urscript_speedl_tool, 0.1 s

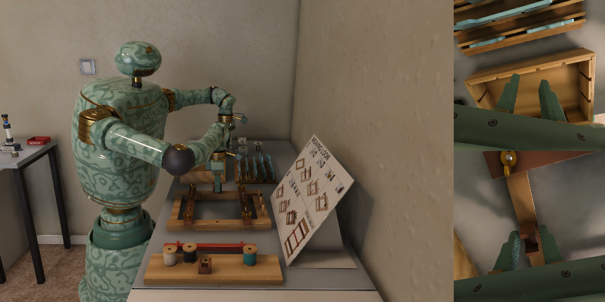R -33 552 1187, 0 100 -1, 3 -1 -100, 30. L -4 475 1452, 0 100 0, -45 0 -89, 30. Base. Camera 602, 0 32 95, 100 -1 0

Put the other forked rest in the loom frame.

speedl(in_tool([0.008, 0.014, -0.064, 0.00, 0.00, 0.00]), a=5) # right
rq_move(185) # right
speedl(in_tool([0.000, 0.000, 0.000, 0.00, 0.00, 0.00]), a=5) # left
rq_move(185) # left
set_base([0.000, 0.000, 0.00])
